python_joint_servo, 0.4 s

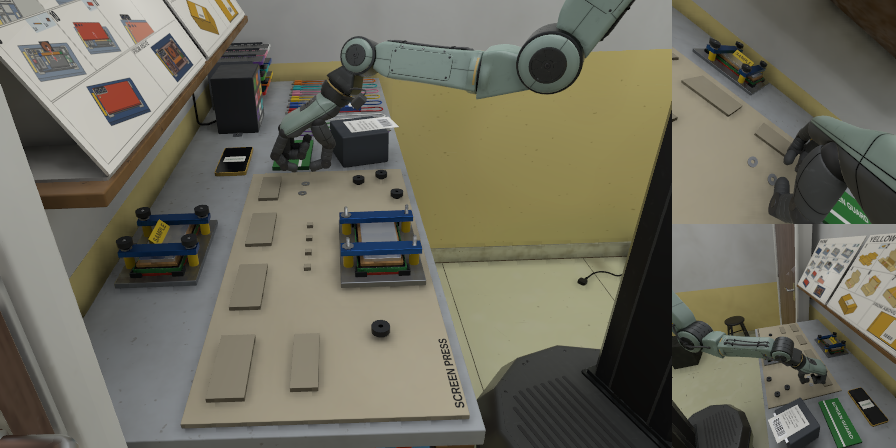R joints 45 22 71 18 -59 -31, 579 -399 35, 2 0 -100, 94 -33 2, 11, tips 22 35 129, 24 78 130, 8 53 89, -13 48 80. Torso joints 731. Base. Camera 853 602 504, -28 -82 -50, -94 34 -3
arm.servo_j([0.791, 0.382, 1.243, 0.322, -1.038, -0.537])
arm.gripper.move(0.011)
arm.move_thumb(0.022, 0.035, 0.129)
arm.move_index(0.024, 0.078, 0.130)
arm.move_middle(0.008, 0.053, 0.089)
arm.move_ring(-0.013, 0.048, 0.080)
torso.move(0.731)
base.move(0.000, 0.000, 0.000)

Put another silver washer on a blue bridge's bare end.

arm.servo_j([0.787, 0.380, 1.238, 0.317, -1.027, -0.533])
arm.move_thumb(0.022, 0.035, 0.128)
arm.move_middle(0.008, 0.052, 0.088)
arm.move_ring(-0.013, 0.049, 0.079)
base.move(0.000, 0.000, 0.001)
